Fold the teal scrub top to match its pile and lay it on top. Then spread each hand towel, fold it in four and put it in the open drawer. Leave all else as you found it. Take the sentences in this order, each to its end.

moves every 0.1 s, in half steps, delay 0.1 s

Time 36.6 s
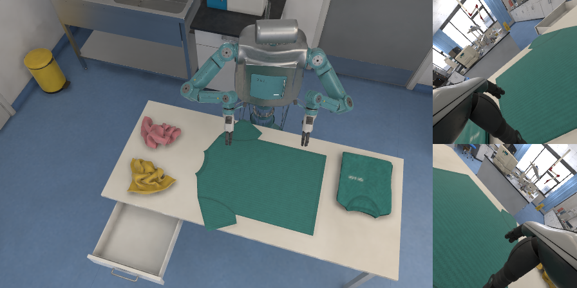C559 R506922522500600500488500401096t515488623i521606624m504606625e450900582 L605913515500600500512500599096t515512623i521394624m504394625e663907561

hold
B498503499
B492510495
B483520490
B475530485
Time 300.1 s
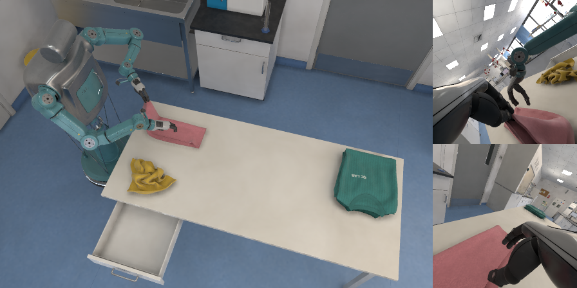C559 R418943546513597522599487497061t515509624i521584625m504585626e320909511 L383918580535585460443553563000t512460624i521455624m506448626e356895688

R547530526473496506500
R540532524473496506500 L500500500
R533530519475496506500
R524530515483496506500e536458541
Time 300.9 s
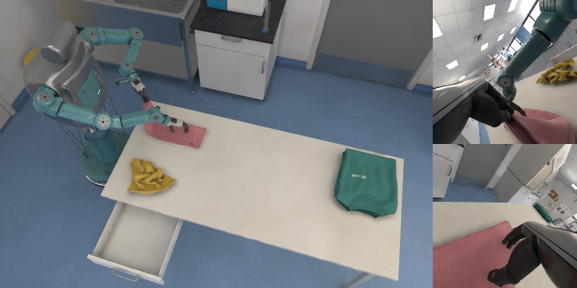C559 R430956552503600500600497504061t515509624i521584625m504585626e336892531 L383918580535585460444553563000t512460624i521455624m506448626e356895688

R507522503e521452571
R502514500e514460560
R498508500e505480532
hold
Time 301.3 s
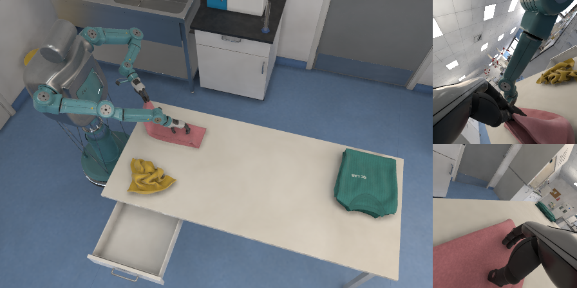C559 R431959552502600500600497504060t515509624i521584625m504585626e339885541 L383918580535585460444553563000t512460624i521455624m506448626e356895688

hold
Rm500499499
hold
B497500500
Rt499500500 B486500500
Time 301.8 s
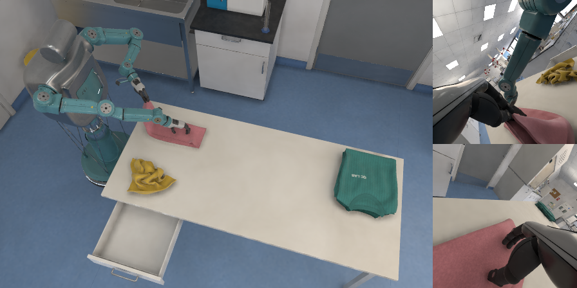C559 R430959552502600500600498504060t515510624i521584625m504584625e339885542 L383918580535585460443553563000t512460624i521455624m506448626e356895688

B470500500
B456500500
Ri501500500 B448500500
Rt501498500 B448500500
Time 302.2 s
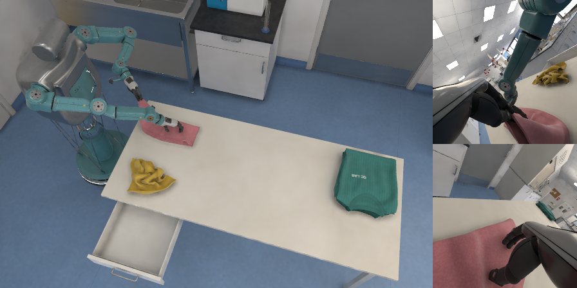C559 R414959557502600500600498504059t514511624i521585625m504584625e322885547 L366918585535585460444553563000t512460624i521455624m506448626e340895693

B456500500
Rt501497500 B469500500
B486500500
hold
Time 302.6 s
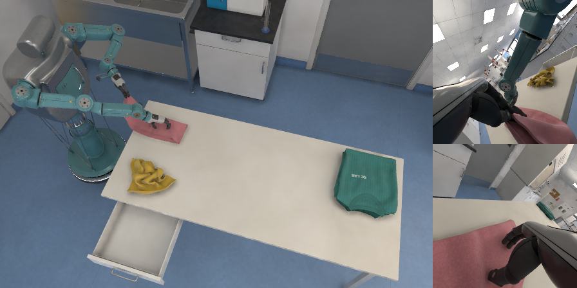C559 R399959562503600500600497504060t515509624i522585625m504584625e308885551 L351917590536585460444553563000t512460624i521455624m506448626e326895698

hold
B499500500
Rt500501500i499500500m500501501
Rt500501500
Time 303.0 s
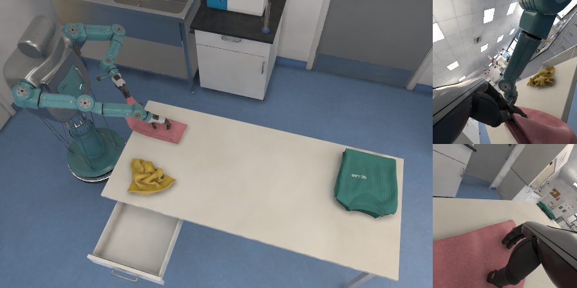C559 R400959561502600500600498504061t515508624i521584625m504584625e309885551 L352918589535585460444553563000t512460624i521455624m506448626e326895697

Rt500501500
hold
hold
Rt499502500
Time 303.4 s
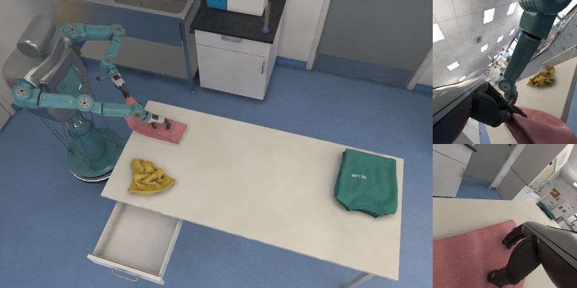C559 R400959561502600500600498504061t515508624i521584625m504584626e308885551 L352918589535585460444553563000t512460624i521455624m506448626e326895697

hold
hold
Rm500500499
hold
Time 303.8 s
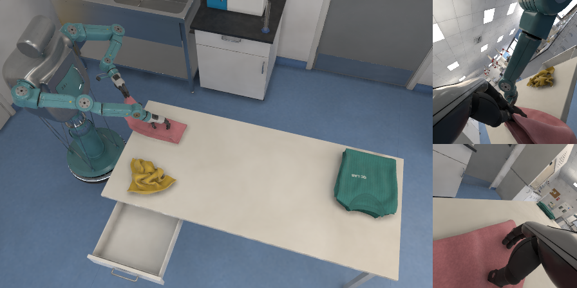C559 R400959561502600500600498504061t515509624i521584625m504584626e308885551 L352918589535585460444553563000t512460624i521455624m506448626e326895697

hold
Rt500502500
hold
Rm500500501
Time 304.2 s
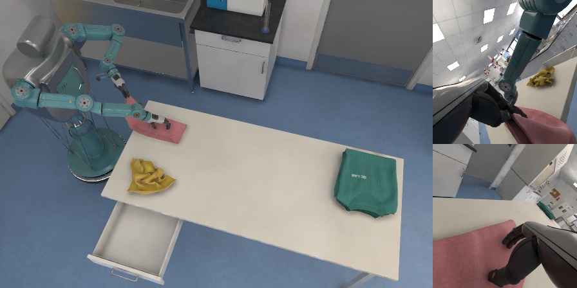C559 R400959561502600500600498504060t515509624i521584625m504584625e308885551 L352918589535585460444553563000t512460624i521455624m506448626e326895697

hold
hold
hold
hold
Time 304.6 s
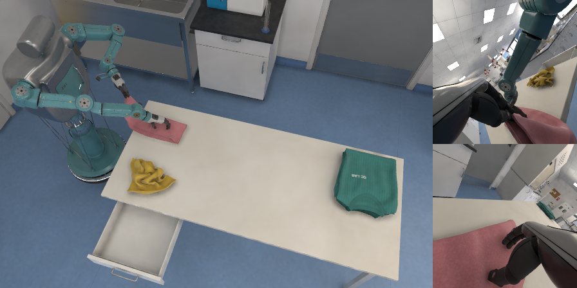C559 R400959561502600500600498504060t515509624i521584625m504584626e308885551 L352918589535585460444553563000t512460624i521455624m506448626e326895697

Rt500501500
hold
hold
hold
